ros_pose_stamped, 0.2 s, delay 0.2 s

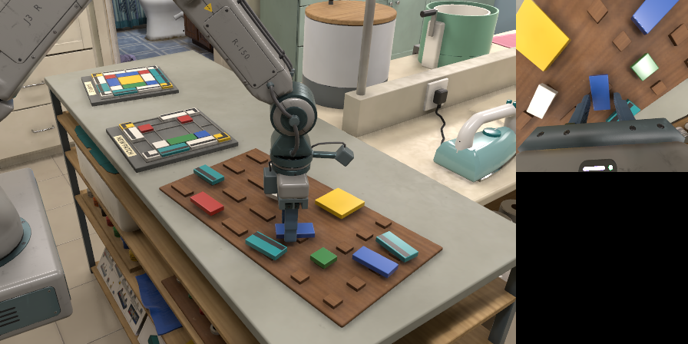R 545 -130 31, 0 0 -100, -44 -90 0, 43. Base. Camera 158 -732 561, 41 76 -51, 88 -48 0
pose: {position: {x: 0.5450, y: -0.1304, z: 0.0315}, orientation: {x: -0.974, y: 0.225, z: -0.001, w: 0.001}}
gripper: {position: 0.0435}
base: {forward: 0.0000, left: 0.0000, turn_left: 0.000}

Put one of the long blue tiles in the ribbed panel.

pose: {position: {x: 0.5450, y: -0.1302, z: 0.0314}, orientation: {x: -0.974, y: 0.225, z: -0.002, w: 0.001}}
gripper: {position: 0.0035}
base: {forward: -0.0002, left: 0.0000, turn_left: 0.000}
